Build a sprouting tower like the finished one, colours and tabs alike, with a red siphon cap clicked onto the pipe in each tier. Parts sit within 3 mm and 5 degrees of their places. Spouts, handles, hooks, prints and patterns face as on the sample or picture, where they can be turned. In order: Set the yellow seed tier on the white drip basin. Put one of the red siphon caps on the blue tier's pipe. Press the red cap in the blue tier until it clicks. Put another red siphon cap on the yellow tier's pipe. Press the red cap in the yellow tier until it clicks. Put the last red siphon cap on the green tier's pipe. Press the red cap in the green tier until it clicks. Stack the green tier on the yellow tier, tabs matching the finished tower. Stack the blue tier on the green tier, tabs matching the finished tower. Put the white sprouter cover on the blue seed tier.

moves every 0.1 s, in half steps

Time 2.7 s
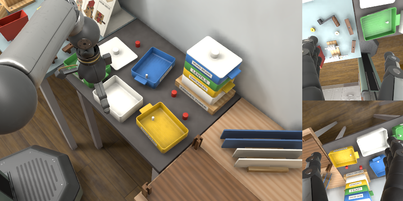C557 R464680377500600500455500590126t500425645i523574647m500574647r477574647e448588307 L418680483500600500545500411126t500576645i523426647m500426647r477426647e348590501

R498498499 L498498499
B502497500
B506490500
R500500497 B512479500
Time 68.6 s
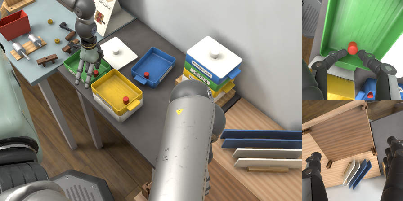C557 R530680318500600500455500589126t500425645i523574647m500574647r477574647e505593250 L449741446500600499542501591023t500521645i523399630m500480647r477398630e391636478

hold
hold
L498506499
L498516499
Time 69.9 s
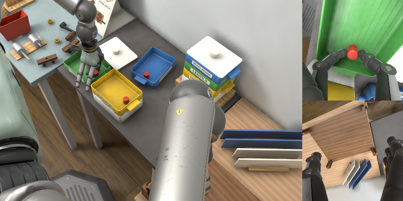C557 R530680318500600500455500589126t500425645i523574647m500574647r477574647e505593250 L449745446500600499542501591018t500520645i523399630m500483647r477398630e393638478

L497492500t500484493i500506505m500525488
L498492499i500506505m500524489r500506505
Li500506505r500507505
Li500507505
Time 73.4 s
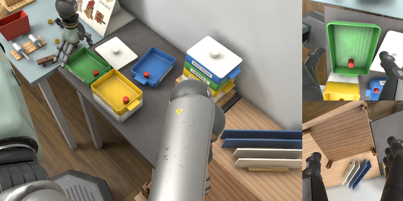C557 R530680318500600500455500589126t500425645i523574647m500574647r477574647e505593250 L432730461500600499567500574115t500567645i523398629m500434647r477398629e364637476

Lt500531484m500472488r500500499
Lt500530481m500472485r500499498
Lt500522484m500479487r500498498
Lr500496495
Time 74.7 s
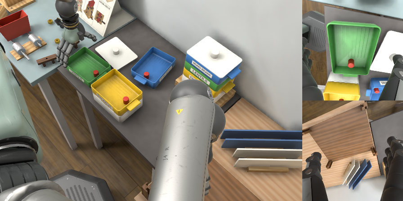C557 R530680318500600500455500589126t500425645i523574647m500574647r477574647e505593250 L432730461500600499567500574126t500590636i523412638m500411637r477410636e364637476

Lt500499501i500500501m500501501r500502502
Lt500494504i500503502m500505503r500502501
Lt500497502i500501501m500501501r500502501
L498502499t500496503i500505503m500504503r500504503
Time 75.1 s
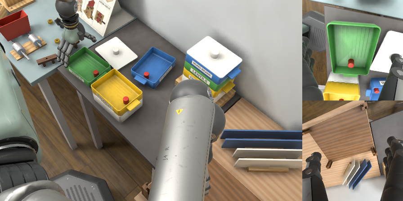C557 R530680318500600500455500589126t500425645i523574647m500574647r477574647e505593250 L432730461500600499567500574126t500586639i523414640m500415640r477415640e364637476

L498512499t500497502i500502502m500501501r500501501
L500526497502498501500t500493504i500505502m500504502r500503502
L500542497t500497501i500502501m500502501
Re500500503 L498552499t500497501i500503501m500502501e522502506
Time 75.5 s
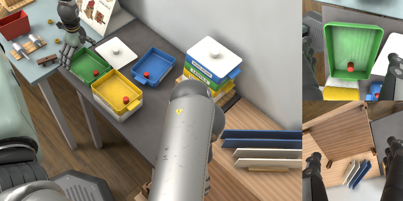C557 R530680318500600500455500589126t500425645i523574647m500574647r477574647e505593250 L432736461499600500567501574126t500582641i523419642m500417641r477417642e366638476

L497542500t500494503i500504502m500504502r500504502
L498526499t500499501i500502501m500502501
Lt500496503i500505503m500505503r500507504
Lt500494502i500507503m500507504r500509504
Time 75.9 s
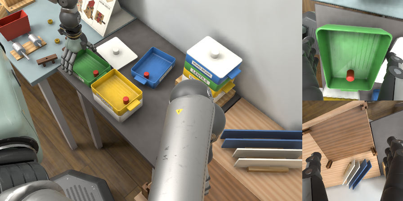C557 R530680318500600500455500589126t500425645i523574647m500574647r477574647e504593250 L432743461499600500567501574126t500579643i523421644m500420643r477421644e369638477

L498498499t500490502i500510503m500510504r500511503
Lt500491501i500509502m500510502r500511501
Lt500495500i500507501m500507501r500506500
Lt500509497i500501500m500501500r500501500
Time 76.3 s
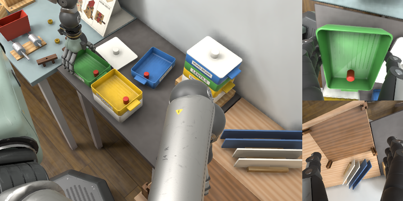C557 R530680318500600500455500589126t500425645i523574647m500574647r477574647e504593250 L432743461500600500567500574125t500573644i523430646m500430646r477431646e368638477

Lt500501501i500503501m500502501r500503502
Lt500492504i500506502m500506503r500506503
Lt500480507i500515502m500514502r500515502
hold
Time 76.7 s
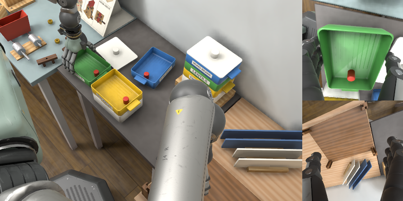C557 R530680318500600500455500589126t500425645i523574647m500574647r477574647e504593250 L432743461500600500567500574124t500575644i523433647m500433647r477433647e368638477

hold
Li500511502
Li500510502m500509502r500510502
L498496499
L500482497
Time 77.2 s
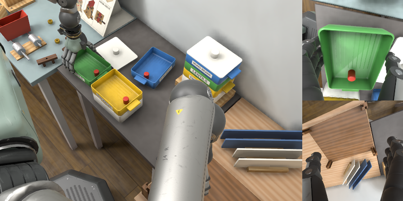C557 R530680318500600500455500589126t500425645i523574647m500574647r477574647e504593250 L432742461500600500567500574124t500576644i523435646m500435647r477435646e368638477

L501462496500502500500
L502434494500506500500
L505410491500510500500
L510400485500520500500
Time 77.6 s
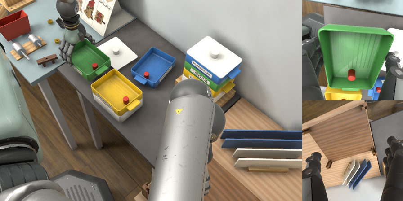C557 R530680318500600500455500589126t500425645i523574647m500574647r477574647e504593250 L433727460500600500571500570124t500576644i523435646m500435647r477435646e365636476

L514402481500528500500e510466501
L518420479500534500500e520452502
L520438477498538499500e525452498
L518454476499538502500e528460501
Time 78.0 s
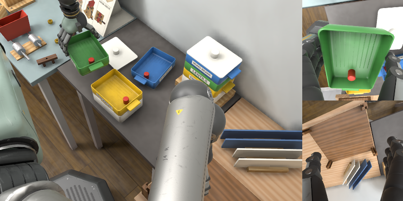C557 R530680318500600500455500589126t500425645i523574647m500574647r477574647e504593250 L437711456500600500587500549124t500576644i523435646m500435647r477435646e368628476

L518464476499536502500e530468502
L518472476498536499500e527474500
L520476477498538499500
L517480478500538500500
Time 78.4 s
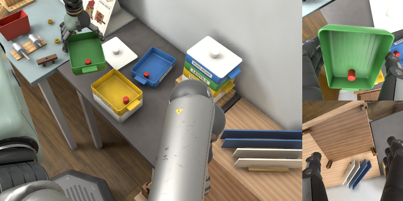C557 R530680318500600500455500589126t500425645i523574647m500574647r477574647e504593250 L441705451500600500598500522124t500576644i523435646m500435647r477435646e374621476

L517484478498536499500
L520488477498536499500
L518490476498536499500
L517492478498536499500
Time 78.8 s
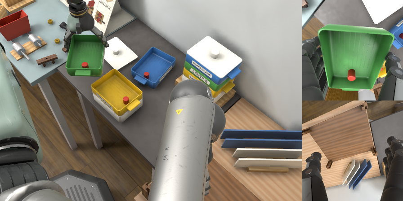C557 R530680318500600500455500589126t500425645i523574647m500574647r477574647e504593250 L446703446500600499600500494124t500576644i523435646m500435647r477435646e380618476

L517492478498538499500
L518494476500538500500e532478497
L518498476500536500500e534478495
L518498479498536499500
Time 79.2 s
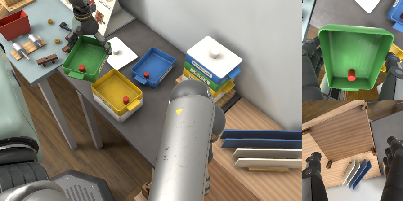C557 R530680318500600500455500589126t500425645i523574647m500574647r477574647e504593250 L450703442500600499594500466124t500576644i523435646m500435647r477435646e387614475

L518498479498536499500
L517500478501536498500
L517502478500536500500
L517502478498538499500t500482506r500511502
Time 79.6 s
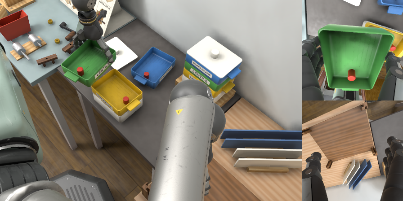C557 R530680318500600500455500589126t500425645i523574647m500574647r477574647e504593250 L454703438500600500583500444124t500576644i523435646m500435647r477435646e394612474

L517502478498538499500
L517504478500536500500
L517504478500536500500e535486491
L517504478498536499500
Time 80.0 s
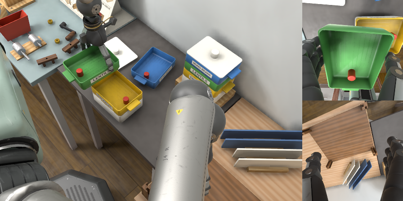C557 R530680318500600500455500589126t500425645i523574647m500574647r477574647e504593250 L458705433500600499563500422124t500576644i523435646m500435647r477435646e400610472

L518506476498536499500
L517506478500538500500
L517506478501538498500
L518506479500536497500
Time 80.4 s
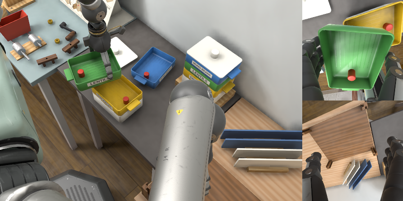C557 R530680318500600500455500589126t500425645i523574647m500574647r477574647e504593250 L463707427500600500535499406124t500576644i523435646m500435647r477435646e408609470

L517508478498536499500
L516508479500536500500
L517508478500538500500e537490482
L517508478500538500500e536492484
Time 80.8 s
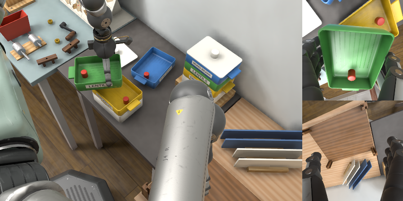C557 R530680318500600500455500589126t500425645i523574647m500574647r477574647e504593250 L467709423500600499507499400124t500576644i523435646m500435647r477435646e415608468

L517508478500536500500
L517508478500536500500
L516508479500536500500
L517508480498536499500
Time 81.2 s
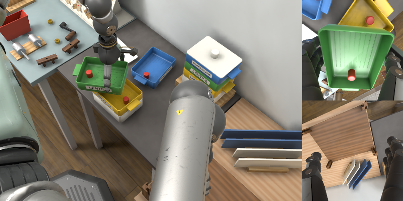C557 R530680318500600500455500589126t500425645i523574647m500574647r477574647e504593250 L472711418500600499479499402124t500576644i523435646m500435647r477435646e422608465

L518508479498536499500
L517508478501538498500t500483506i500511502
L517508478501538498500
L517508478500536500500
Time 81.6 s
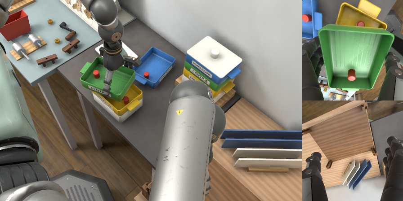C557 R530680318500600500455500589126t500425645i523574647m500574647r477574647e504593250 L476714413500600499452499412124t500577644i523435646m500435647r477435646e428608461

L516508479500536500500e530496478
L514506481500536500500
L513504482500532500500
L510502485500522500500
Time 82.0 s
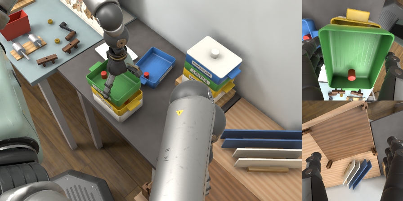C557 R530680318500600500455500589126t500425645i523574647m500574647r477574647e504593250 L479715409500600499433499426124t500577644i523435646m500435647r477435646e434608457

L505502491500514500500
hold
hold
hold
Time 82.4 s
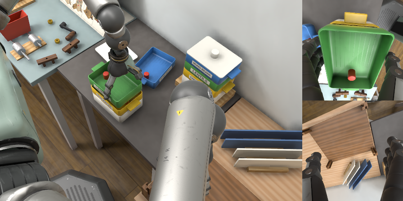C557 R530680318500600500455500589126t500425645i523574647m500574647r477574647e504593250 L480716408500600499428499430124t500577644i523435646m500435647r477435646e435608456

hold
hold
L496496502
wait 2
L497500500t500484506r500511502
